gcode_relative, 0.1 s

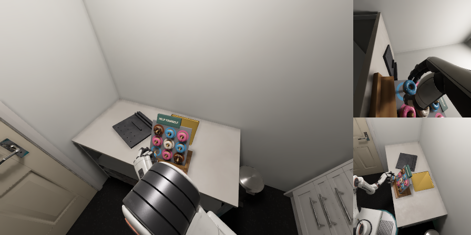R 189 591 125, 78 36 -51, -6 85 52, 48, tips 22 30 176, 34 99 178, 9 100 178, -14 58 89, -30 56 81. Base. Head 42 45. Camera 0 214 848, 53 48 -70, 67 -74 0

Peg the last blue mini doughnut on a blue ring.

G91 G1 X3.5 Y1.7 Z-1.6 A0.2 B0.2 C0.0 S44.1
